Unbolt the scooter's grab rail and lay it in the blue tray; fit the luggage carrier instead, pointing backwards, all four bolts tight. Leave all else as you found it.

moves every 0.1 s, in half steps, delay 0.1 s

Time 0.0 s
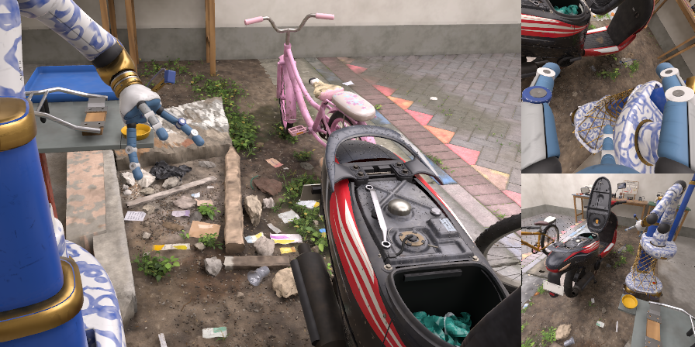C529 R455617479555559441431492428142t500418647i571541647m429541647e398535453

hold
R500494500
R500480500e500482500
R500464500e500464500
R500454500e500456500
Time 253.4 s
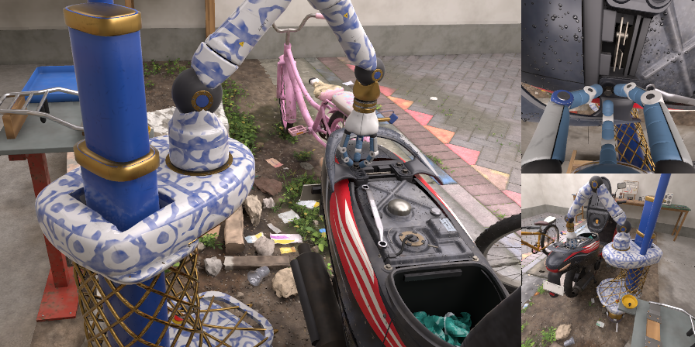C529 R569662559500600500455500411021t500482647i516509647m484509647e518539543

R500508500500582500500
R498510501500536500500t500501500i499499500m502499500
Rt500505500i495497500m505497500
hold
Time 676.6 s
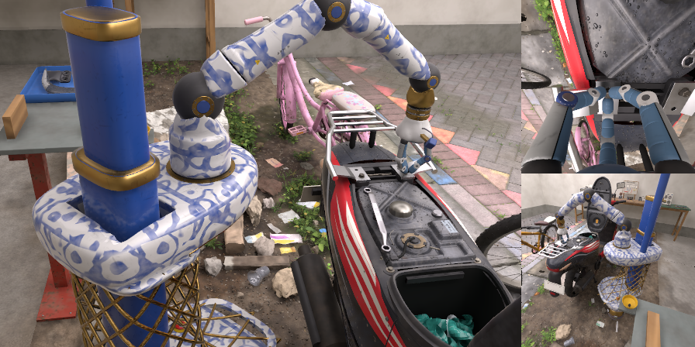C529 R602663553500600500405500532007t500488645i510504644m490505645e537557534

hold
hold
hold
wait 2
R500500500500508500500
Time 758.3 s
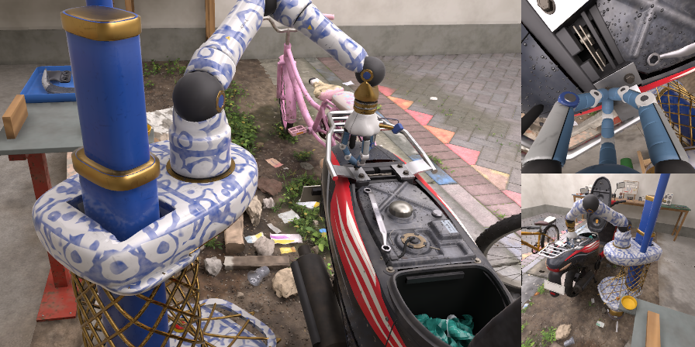C529 R569662557500600500422500437000t500492643i507504644m492504643e502561580

R500502500t500489504i508505503m492505503
Ri507504502
R500500500500492500500t500498501i503502501
R500494500500450500500e501488492
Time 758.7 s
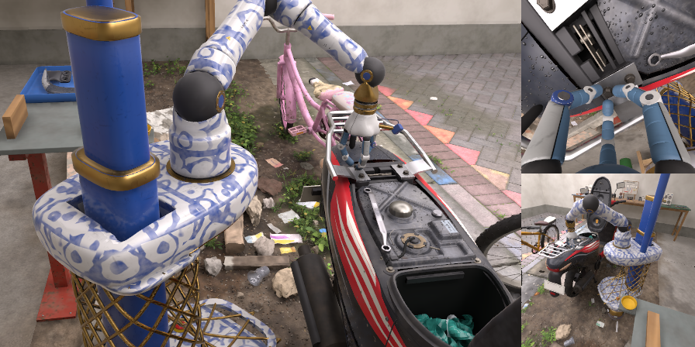C529 R569662557500600500424500435021t500481647i516509646m484509646e502561580

R500490500500406500500
R499490498501384502500
R499492498501380502500e509466468
R500494500502382499500e509470471
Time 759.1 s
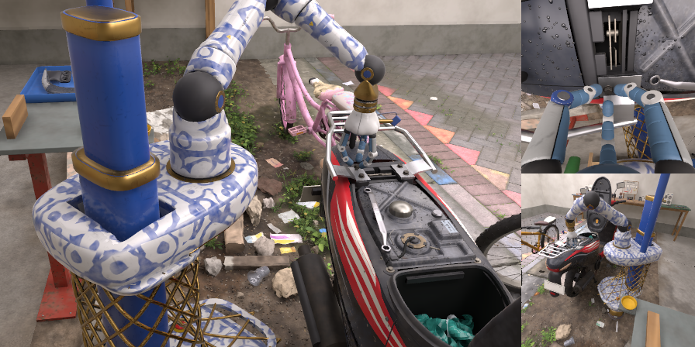C529 R569660557500600500492500400022t500481647i516510647m484509646e503554574

R500498500500380500500
R500500500501380502500
R500500500501382502500
R500500500500382500500
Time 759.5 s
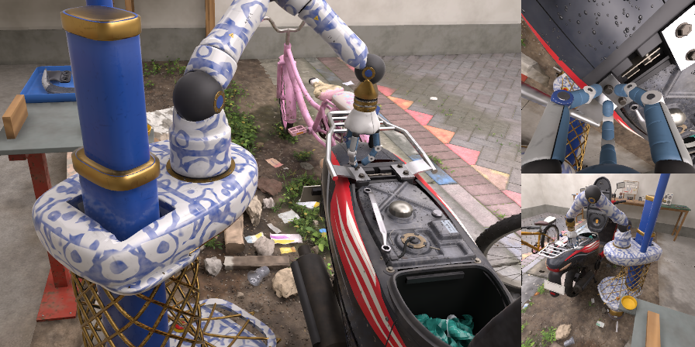C529 R569660557500600500565500424022t500481647i516510647m484509646e506548567

R500500500500380500500
R500502500501382502500e514484467
R500500500501384502500
R500500500501380502500
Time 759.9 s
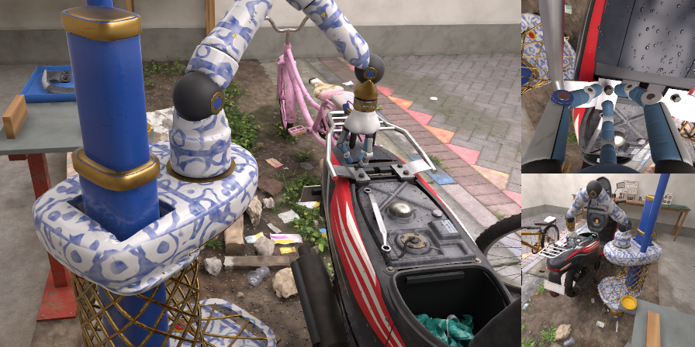C529 R569661557500600500600500504022t500481647i516510647m484509646e509544559

R502500499501382502500
R500500500500380500500
R500500500500382500500
R500500500501380502500e514492470
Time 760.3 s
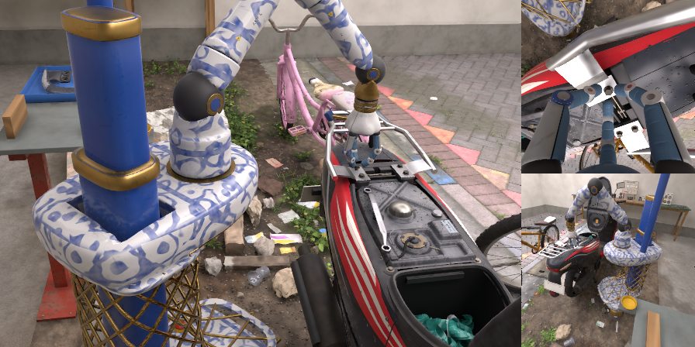C529 R569661557500600500559500581022t500481647i516510647m484509646e513540550

R500502500501382502500
R498502501500382500500
R499500498500382500500
R500500500501382502500
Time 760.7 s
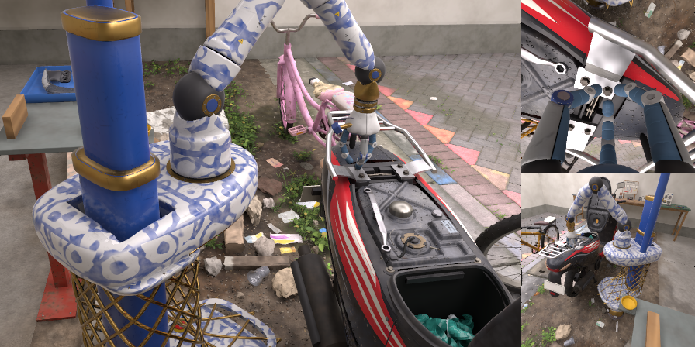C529 R569661557500600500474501597022t500481647i516510647m484509646e516539544

R500500500501380502500
R500502500503384500500
R500504500503380500500e515500471
R500506500500380500500
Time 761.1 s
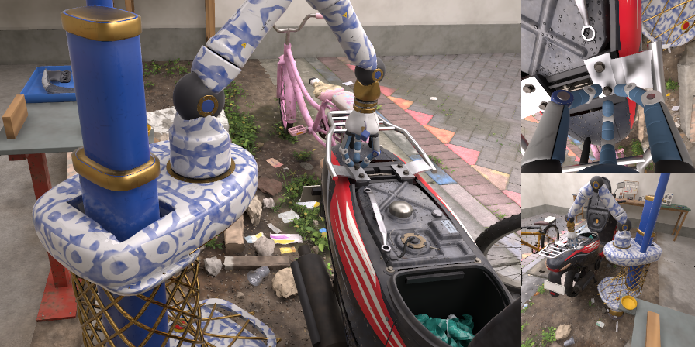C529 R569661557500600500409500540022t500481647i516510647m484509646e519539536

R500508500500390500500e521506460
R499508498500432500500e520508462
R500508497502476499500t500504500i497498500m502499500e511506480
Rt500506500i496497500m504498500
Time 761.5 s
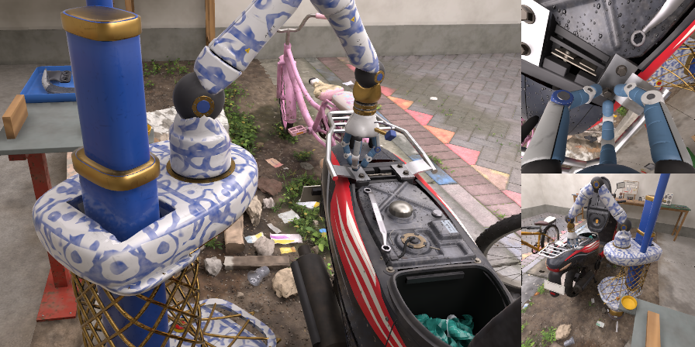C529 R569663557500600500403500477022t500481647i516510647m484509646e523540530

Rt500506500i495497500
Rt500503500i495497500m504498500
Rt500502499i498499499m501500500
Rt500506497i494497496m505497497
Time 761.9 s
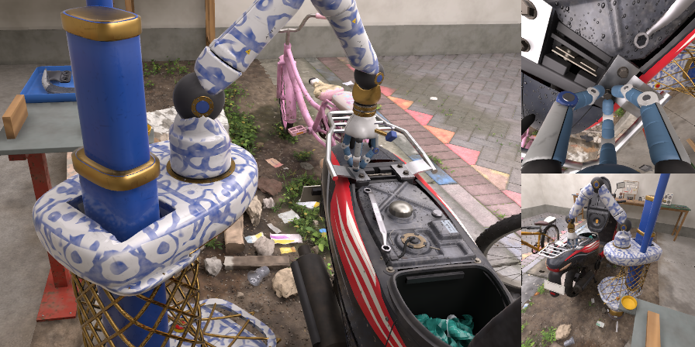C529 R569664557501600500403501477012t500486647i512507647m488507647e523540530

R500500500498508501500t500507496m506497496
R498500501498550501500t500508497i493496497m507496497
R498500501500594500500t500508497i493496497m507496497
R499500498500616500500t500509496i491495495m507494496
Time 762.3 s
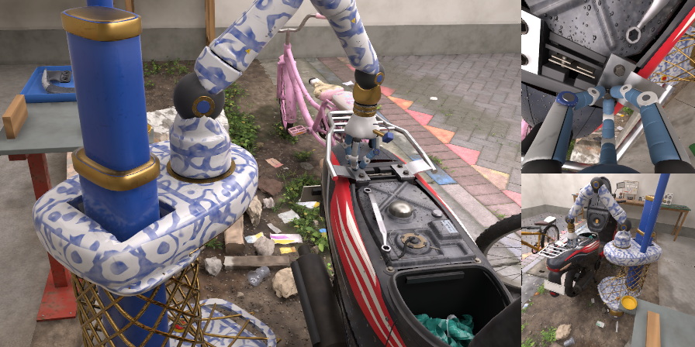C529 R569664557500600500401500512010t500487647i511506646m489507646e522540533

R500500500500620500500i490495495m508493495
R500500500500620500500t500510495i489495494m509492494
R500500500498620501500t500511495i488495494m510491494
R500500500498620501500i487495493m511490493
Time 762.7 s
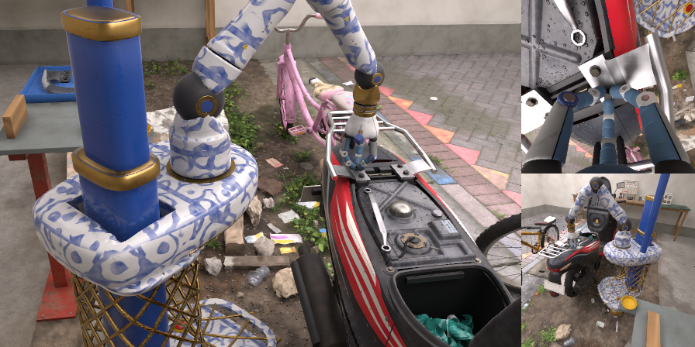C529 R569664557500600500448500585009t500488647i511505646m489507646e519540539

R500500500497620500500e483504544
R500500500499620498500
R500500500499618498500
R499500498500618500500
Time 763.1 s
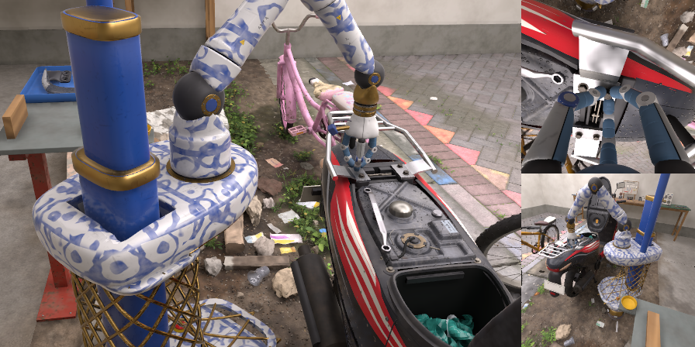C529 R569664557500600500534500594009t500488647i510506646m490507646e516541548

R499500498500620500500
R499500498500618500500m511489492
R499500498498620501500e484516543
R500500500498618501500
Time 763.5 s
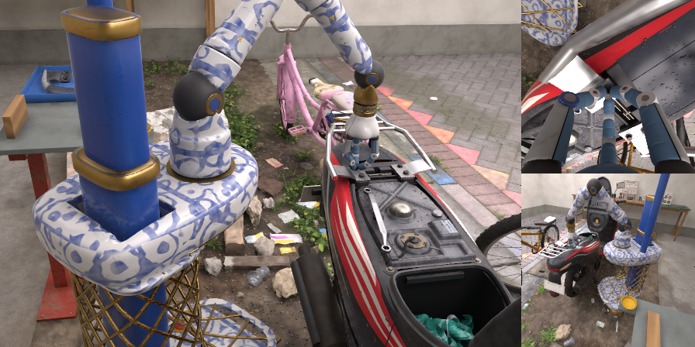C529 R569664557500600500595500531009t500489646i511506646m490508646e513543556

R500500500499618498500
R499500498499618498500
R499500498500620500500
R499500498500618500500e484524540
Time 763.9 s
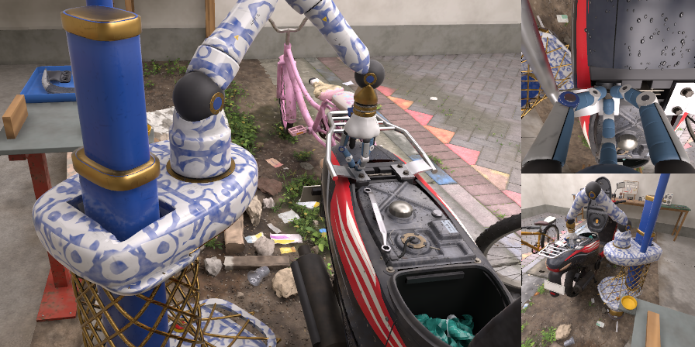C529 R569664557500600500584500445008t500488646i511505646m490507645e509547563

R499500498497618500500i486496493m510489493
R500500500497618500500
R499500498499620498500
R499502498499618498500
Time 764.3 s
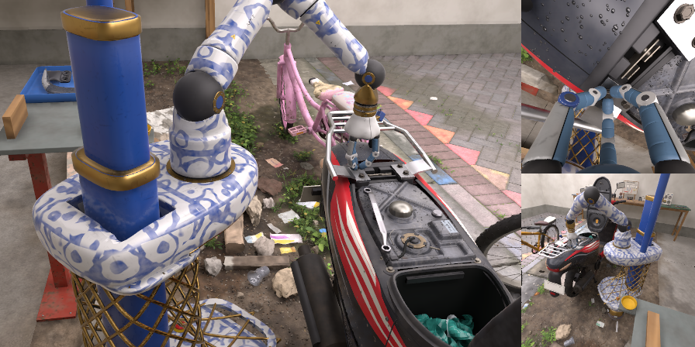C529 R569664557500600500510500401008t500488647i511506646m490505645e506553572

R499502498500620500500
R499502498500620500500e486534533
R499500498500612500500
R498500501498570501500m510492494
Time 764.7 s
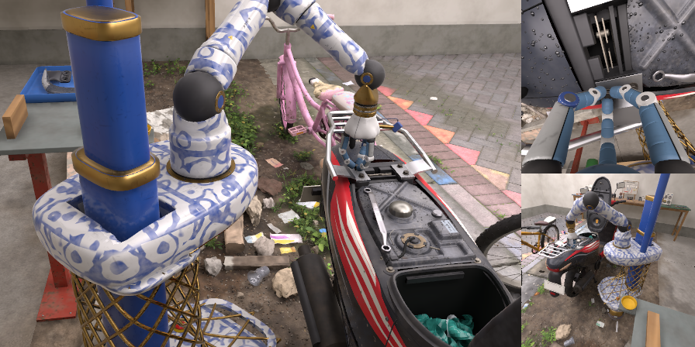C529 R569664557500600501430501428008t500488647i510506646m489505645e503559578

hold
hold
R499502498499500498500
hold
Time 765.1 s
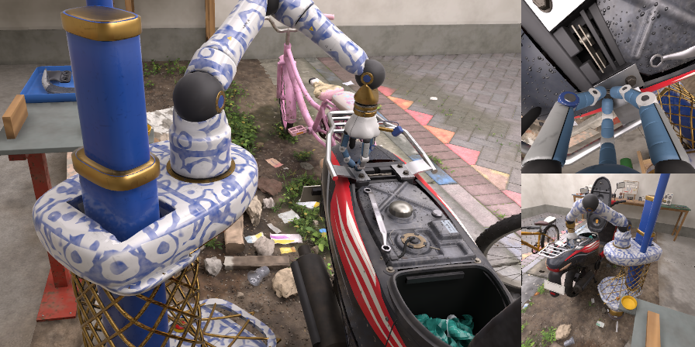C529 R569664557500600500422500437008t500488647i510506646m489505645e503560579

R499500498500498500500
Rm511493493
hold
Rt500508496i490496495m508495495
Rt500503499i496499499m503498499
Rt500499500i501500500m499500500
Rt500499500i501501500m499500500
R500502500t500498500i502501500m498501500
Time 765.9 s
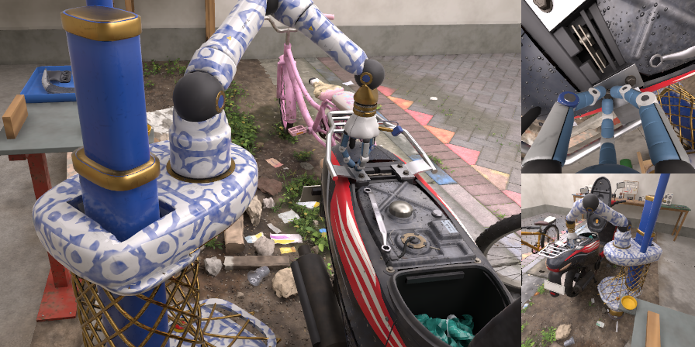C529 R569664557500600500423500437012t500486647i512506646m488505646e503560579

Rt500498500i502501500m498501500
Rt500496500i504502500m496502500
Rm498501500
Rt500497500i502501500m499501500
Rt500499499i501501500m499501500
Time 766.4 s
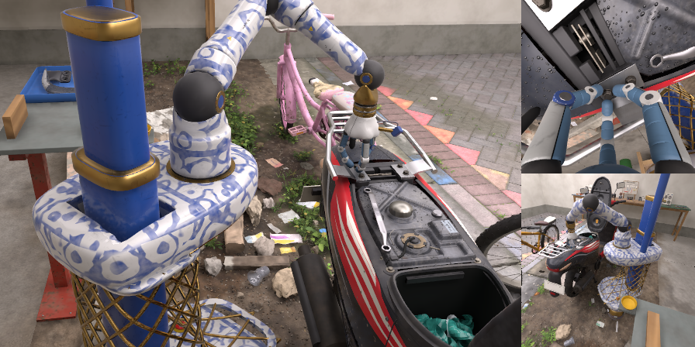C529 R569664557500600500423500436019t500482647i515508646m485507646e503560579

R500498500500492500500m499502500
R500494500500450500500m499502501
R500490500500406500500
R500488500501386502500e508468472
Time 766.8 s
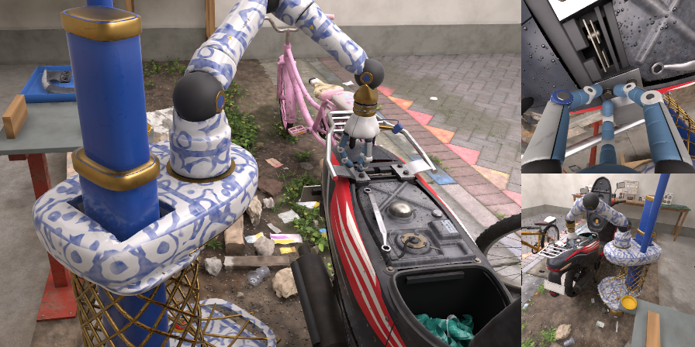C529 R569663557500600500451500413021t500482646i516509646m484509647e503556576

R498490501501382502500
R500494500500380500500
R500498500500382500500
R500500500501382502500
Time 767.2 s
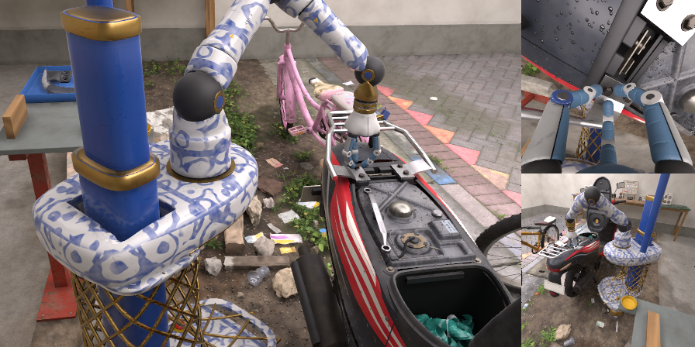C529 R569662557500600500547500412021t500482646i516509646m484509647e506550569

R500500500501382502500
R500500500501382502500e512480468
R500498500500382500500
R500498500501380502500
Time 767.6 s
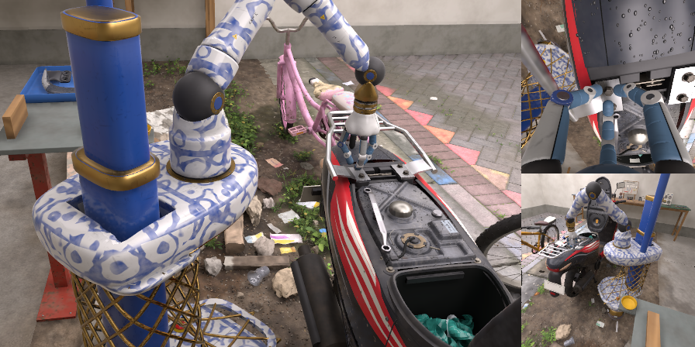C529 R569662557500600500596500471021t500482646i516509646m484509647e509545561

R499500498501382502500
R500500500501380502500
R500500500500382500500
R500500500500384500500e512490468
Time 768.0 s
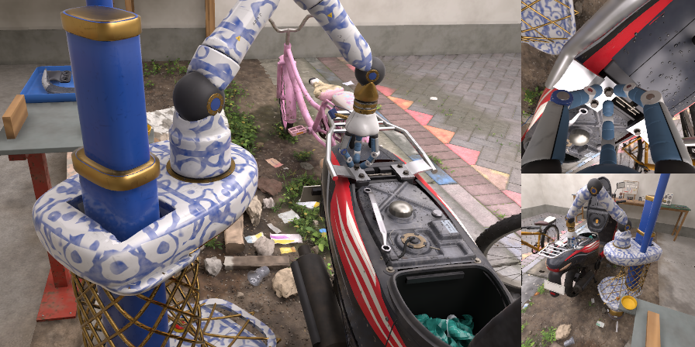C529 R569662557500600500582500557021t500482646i516509646m484509647e513541553

R500500500501382502500
R500498500501380502500
R500498500501382502500
R500500500501382502500e512494471
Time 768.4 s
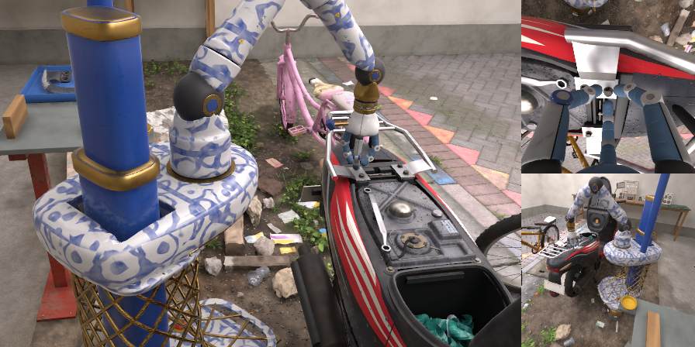C529 R569662557500600500507500600021t500482646i516509646m484509647e516540545

R500500500500382500500
R500500500502382499500
R500500500503382500500
R499502498501382502500
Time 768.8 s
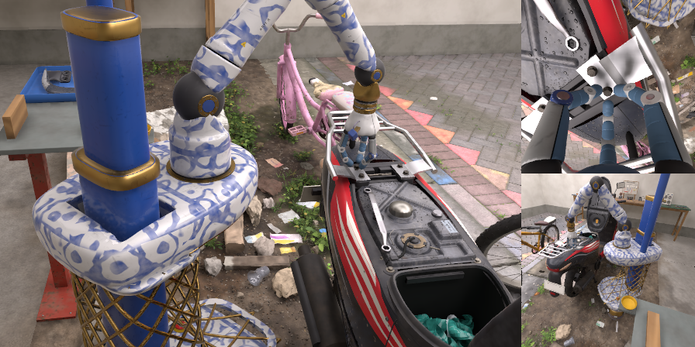C529 R569662557500600500426500568021t500482646i516509646m484509647e519539538

R500504500500382500500
R500504500500382500500
R500506500501388502500
R500508500501430502500
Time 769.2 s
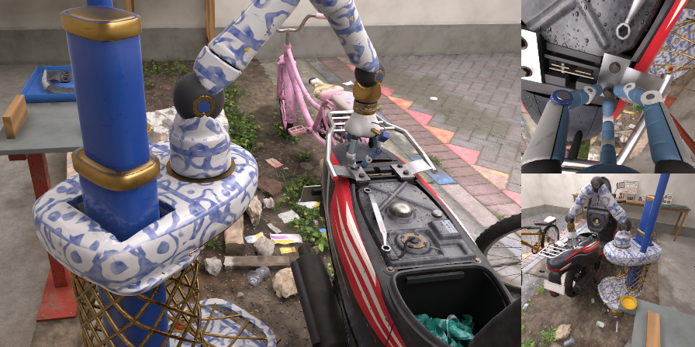C529 R569663557500600500401500487021t500482646i516509646m484509647e523540530

R500508500502476499500t500502500i498499500m503498500
Rt500504500i496498500m505497500
Re502502493
Rt500504500i496498500m504498499
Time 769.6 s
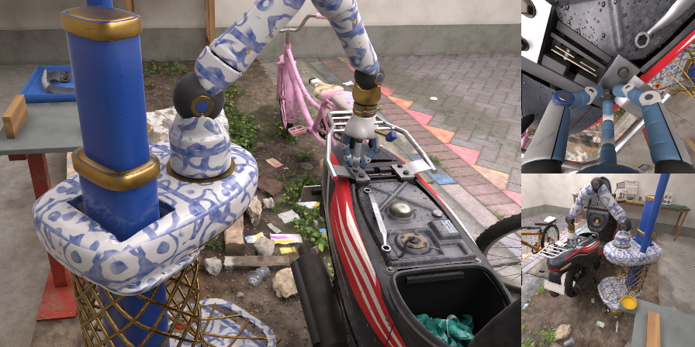C529 R569664557500600500403500476014t500485646i513508647m488507647e524541529

Rt500504500i497498500
Rt500502499i496497498m505497498
R500500500500510500500t500504498i494496496m507496496
R500500500500550500500
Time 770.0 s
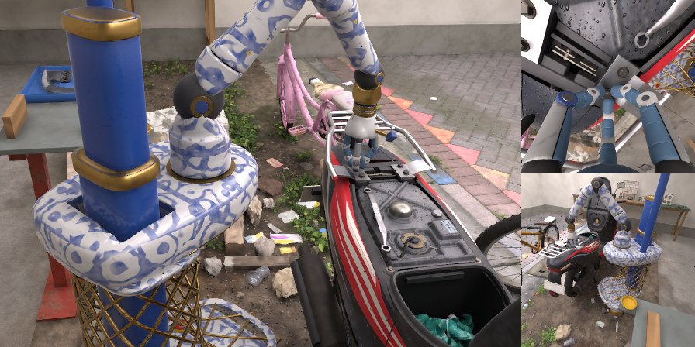C529 R569664557500600500402500479010t500486646i511506646m489506646e524541529

R500500500498594501500t500506497i492496496m508495496
R500500500498616501500t500507497i491496496m508494496
R500500500499618498500i490496495m509493495
R499500498499618498500t500508497i489495495m510494495
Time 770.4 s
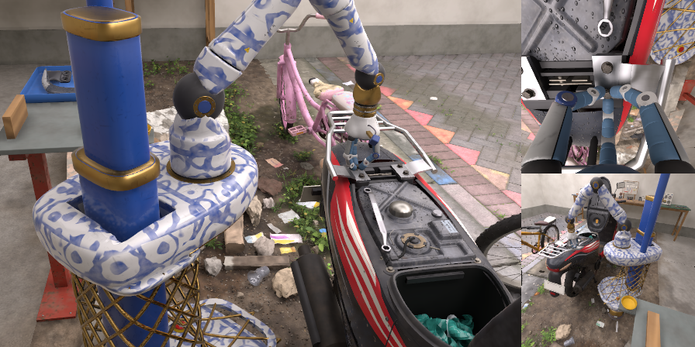C529 R569664557500600500416500554009t500487646i510506646m490506646e521540535

R500500500498620501500t500509496i489494494m512493494
R500500500498620501500t500510495i488494493m513492493
R499502498499618498500e486504542
R499502498499618498500
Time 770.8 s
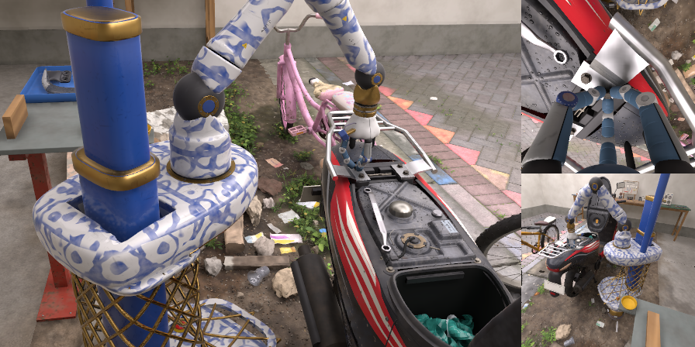C529 R569664557500600500491500600008t500488646i510506646m490505646e518540543

R499500498498618501500
R499500498498618501500
R499502498500618500500i488492492m514492492
R499502498500620500500
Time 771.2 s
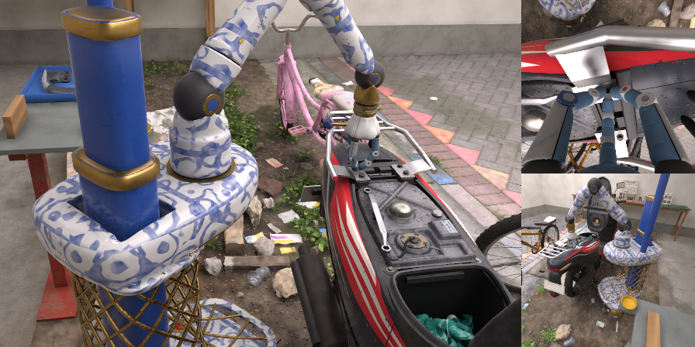C529 R570664557500600500579499561008t500488646i510506646m490506646e515542550

R499502498498620501500e484516543
R498502501498618501500
R498500501500618500500
R498502501500620500500
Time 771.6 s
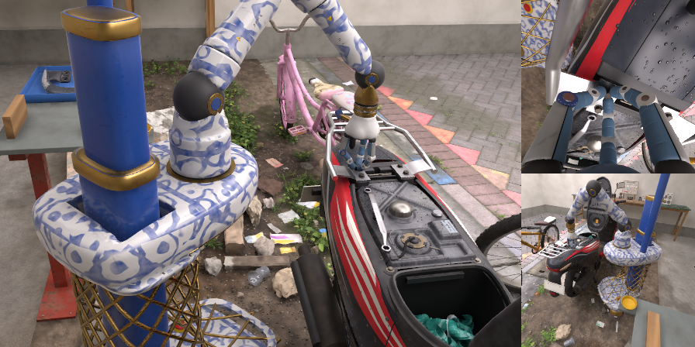C529 R570664557500600500599500488008t500488646i510506646m490506646e512545558

R500502500497620500500
R500500500498618501500
R500500500500620500500e483524541
R498502501499620498500
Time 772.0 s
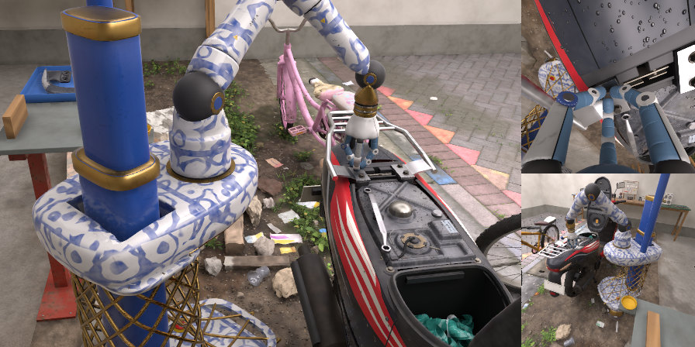C529 R570664557500600500542500409008t500487646i510505646m490505646e508549567

R500502503499620498500t500510495i487494493m513492492
R501502502499618498500
R501502502500620500500
R501500502500618500500e486532533
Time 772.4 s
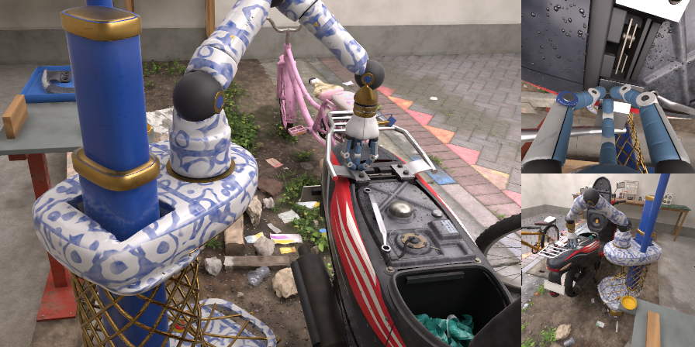C529 R569664557500600500466500406008t500488646i510506646m490506646e505555574

R501502502499610498500
R501502502499568498500
R502500499500524500500
R502502499500504500500
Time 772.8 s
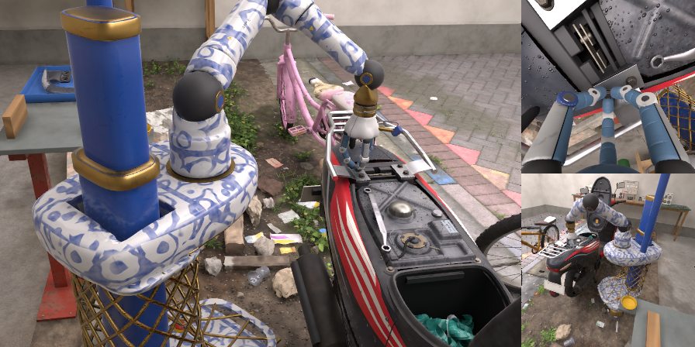C529 R569664557500600500422500437008t500488646i510507646m490506646e503559578

hold
R500500500500500500500
hold
Ri488492492
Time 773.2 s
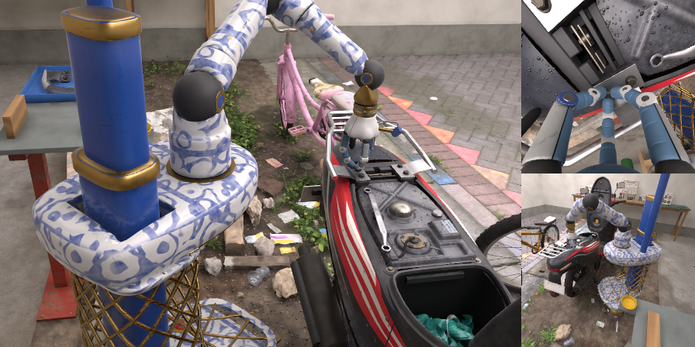C529 R569664557500600500422500437008t500488646i510507646m490505646e503559578

hold
Rt500508496i489493494m512494494
Rt500503499i496497498m505497498
Rt500499500i500501500m499500500
Rt500499500i501501500m499501500
Rt500498500i502501500m499501500
Rt500498500m498501500
Rt500496500i503502500m497502500
Rt500498500i503501500
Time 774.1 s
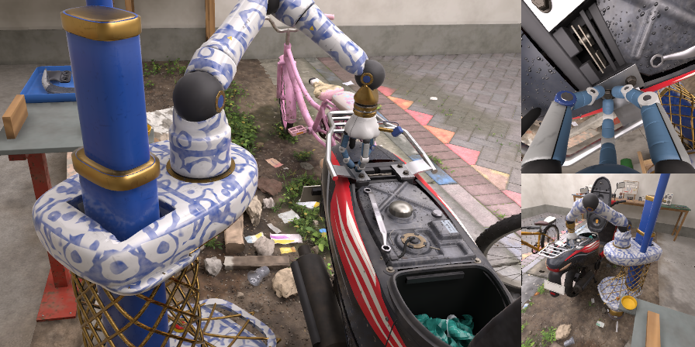C529 R570664557500600500422500437014t500485646i512508646m487507647e503559578

hold
Rt500499500m498501500
R500498500500496500500i501500500
R500496500500458500500i501500500
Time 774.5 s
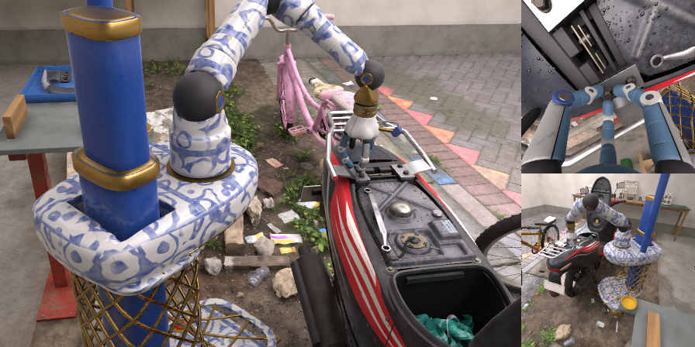C529 R570664557500600500423500436019t500483646i515509646m485509647e503559578

R500492500500412500500t500499500
R502490499500386500500
R502490499501382502500e509468468
R500492500501380502500e511472470
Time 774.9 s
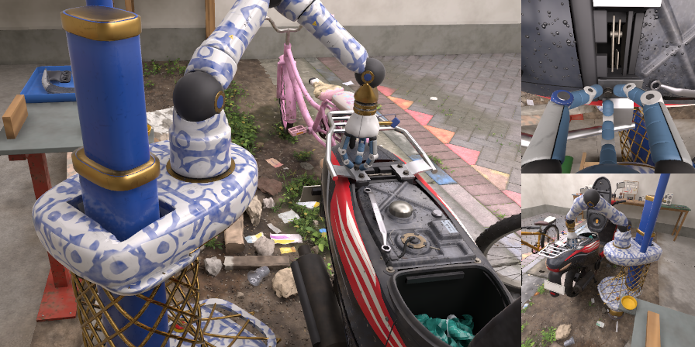C529 R570662557500600500499500400020t500482646i515509647m484509647e505553572

R500496500500380500500
R500500500500382500500
R500500500501382502500
R500500500501380502500
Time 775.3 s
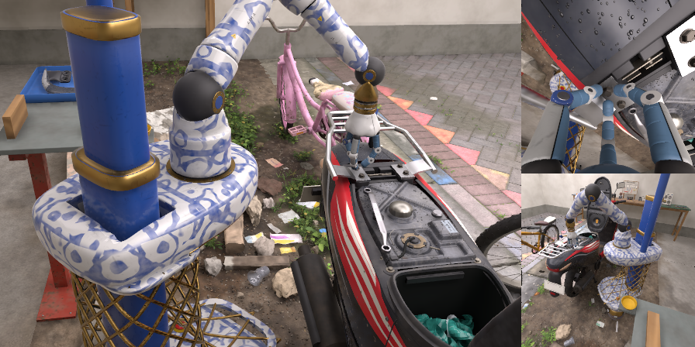C529 R570662557500600500570500429020t500482646i515509647m484509647e508547565

R499498498501380502500
R499498498501382502500e512484465
R500500500501382502500
R500500500500380500500
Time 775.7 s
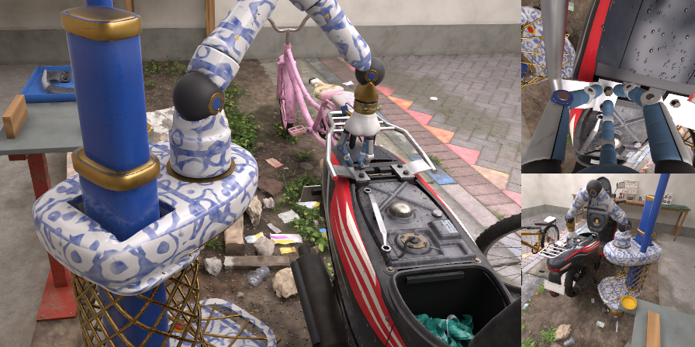C529 R569662557500600500599500510020t500482646i515509647m484509647e511543557

R500500500501380502500
R500500500501382502500
R500500500501382502500
R500498500503382500500
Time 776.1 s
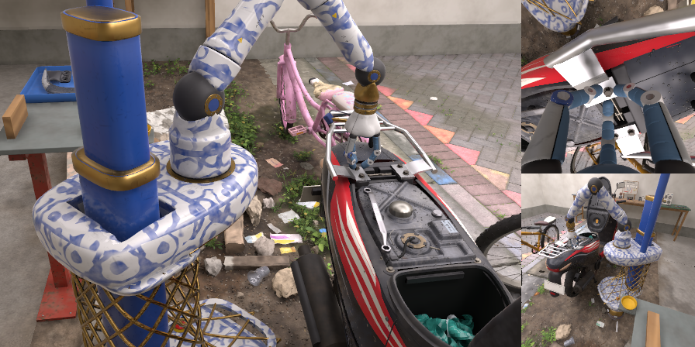C529 R569662557500600500554500584020t500482646i515509647m484509647e515541548

R499498498503380500500e512492468
R499500498500382500500
R500500500500382500500
R500500500500382500500
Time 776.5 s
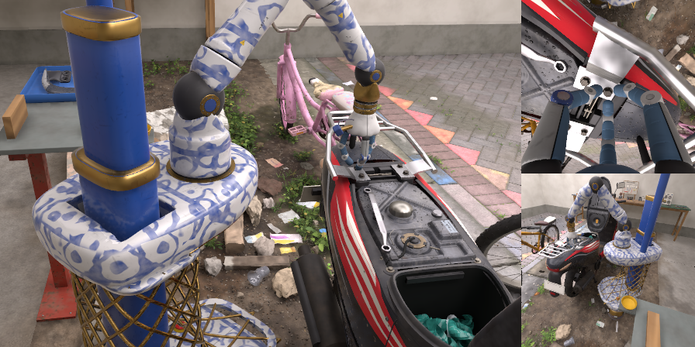C529 R569662557500600500468500595020t500482646i515509647m484509647e518539541

R500500500501380502500
R498500501501382502500
R500502500503382500500
R500506500502380499500
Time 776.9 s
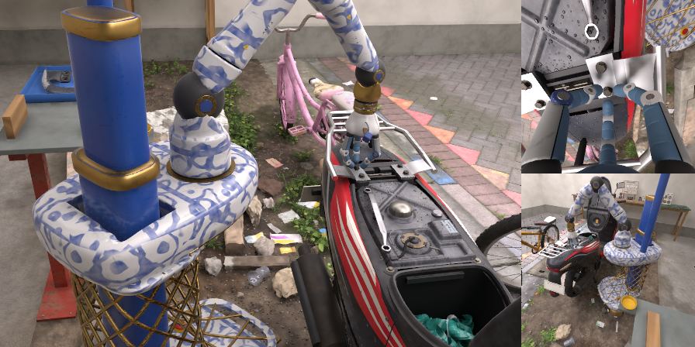C529 R569662557500600500406500534020t500482646i515509647m484509647e521539533

R499508498500384500500
R500508500500422500500
R500506500502470499500t500501500i499499500m502499500
R500504500500494500500t500504500i496498500m505497500e506504489
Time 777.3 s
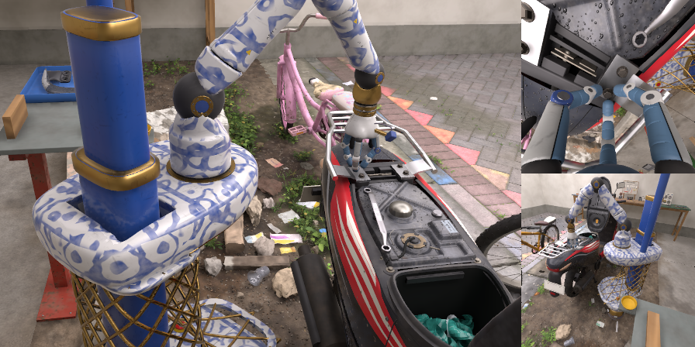C529 R569664557501600500403500476019t500482646i515509647m485509647e524541529

Re505504490
Rt500504500i496498500m505497500
Ri498499500m501499499
Rt500503499i496497498m505497497
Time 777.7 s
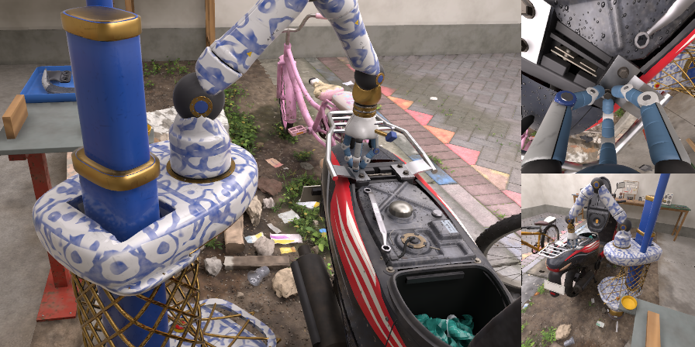C529 R569664557500600499403500477012t500486647i512507647m488507647e525541528

Rt500506497i491495495m509495494
Rt500508496i489493493m513493493
R500500500500504500500t500506497i492495495m510495495
R500500500500540500500m509495495
R500500500500588500500
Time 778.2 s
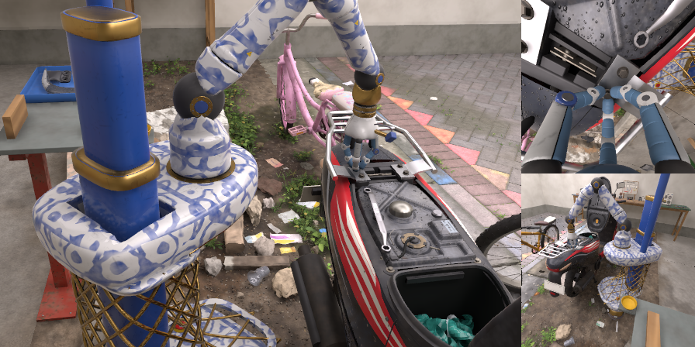C529 R569664557500600500400500498009t500487646i511505646m490507646e524541529

R500500500500614500500t500507496i491496495m510494494
R500500500500618500500t500507496i489496494m510492494
R500500500500618500500t500508496i488497494m510490493
R499500498497618500500e483498541
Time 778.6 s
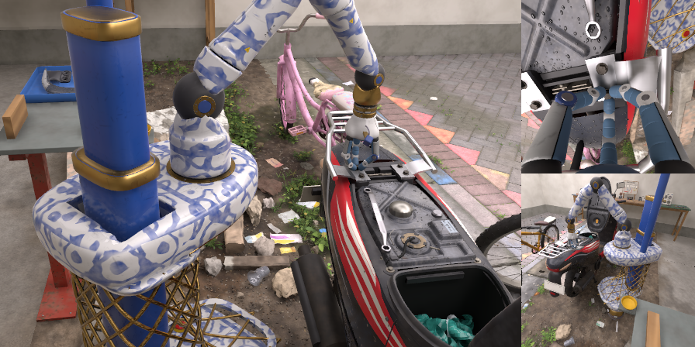C529 R569664557500600501427500569008t500487645i511504645m491507646e521540535

R499500498497618500500i488497494m510490493
R500500500498618501500
R500500497500618500500
R499500498499618498500
